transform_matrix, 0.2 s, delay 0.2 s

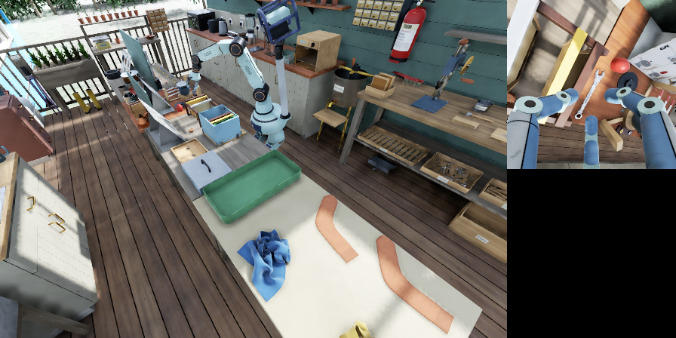R 362 -424 236, 27 -27 -92, -4 -96 27, 39, tips 0 -28 146, 24 14 147, -23 13 146. Base. Camera 1001 1305 984, -41 -58 -70, -79 61 -5
matrix: 0.961 -0.040 0.272 0.362 0.037 -0.961 -0.275 -0.424 0.273 0.274 -0.922 0.236; gripper: 0.039; thumb: 0.000 -0.028 0.146; index: 0.024 0.014 0.147; middle: -0.023 0.013 0.146
base: 0.000 0.000 0.000

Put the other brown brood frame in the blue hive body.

matrix: 0.971 -0.031 0.238 0.363 0.028 -0.970 -0.240 -0.426 0.238 0.240 -0.941 0.228; thumb: 0.000 -0.028 0.147; index: 0.023 0.014 0.147; middle: -0.024 0.013 0.146
